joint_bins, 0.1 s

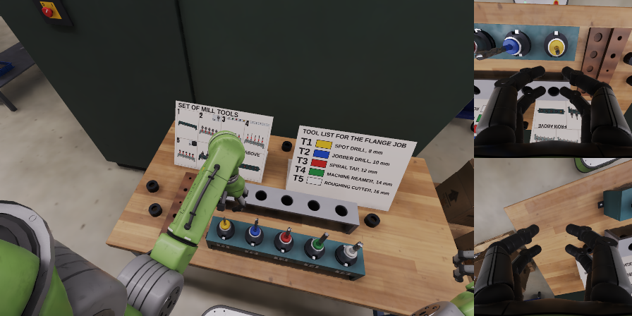R joints 52 -9 72 46 125 142 -1, 354 -544 239, 0 1 -100, 28 96 0, 40, tips 19 -28 147, 18 28 147, -18 28 146, -18 -28 146. L joints -14 -35 88 57 54 -140 -22, 430 111 234, 0 0 -100, 0 100 0, 25, tips 18 21 147, 18 -20 147, -18 -20 147, -18 20 147. Torso joints 845. Base. Camera 106 14 885, 60 13 -79, 21 -98 0

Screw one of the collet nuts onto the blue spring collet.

128 128 128 128 128 128 128 81 128 128 128 128 128 128 128 128 128 128 128 128 128 129 126 130 131 125 131 50 128 128 128 128 128 128 128 128 128 128 128 128 128 128 128 128
